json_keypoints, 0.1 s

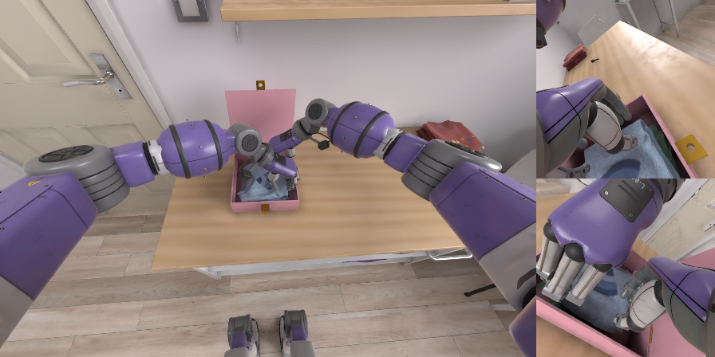R 562 -83 817, 5 0 -100, 3 100 0, 26, tips 15 26 124, 21 68 125, 4 68 125, -13 68 121. L 463 -79 817, 0 0 -100, 4 100 0, 27, tips 15 -26 124, 21 -67 125, 4 -68 126, -12 -67 121. Base. Head -5 55. Camera 156 -6 1309, 57 -5 -82, -9 -100 0
{"right": {"points": [555.7, -82.6, 936.6, 561.1, -106.0, 816.8, 562.7, -59.7, 816.8], "thumb": [15.3, 26.4, 124.5], "index": [20.8, 67.7, 124.8], "middle": [4.1, 67.7, 125.2], "ring": [-12.8, 67.9, 121.4]}, "left": {"points": [463.4, -79.2, 936.8, 464.2, -55.6, 816.9, 462.4, -102.3, 816.8], "thumb": [14.9, -26.0, 124.3], "index": [20.9, -67.2, 125.4], "middle": [3.9, -68.3, 125.8], "ring": [-12.2, -67.4, 121.3]}, "base": [0.0, 0.0, 0.000], "head": [-0.086, 0.961]}

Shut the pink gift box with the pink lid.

{"right": {"points": [555.8, -82.5, 956.6, 561.1, -105.9, 836.8, 562.7, -59.8, 836.8], "thumb": [15.3, 26.0, 124.3], "index": [20.9, 67.6, 124.8]}, "left": {"points": [463.3, -79.2, 956.8, 464.2, -55.6, 836.9, 462.5, -102.2, 836.7], "thumb": [14.8, -25.8, 124.1], "index": [20.9, -67.1, 125.4], "middle": [3.9, -67.9, 125.8], "ring": [-12.2, -67.4, 121.2]}}
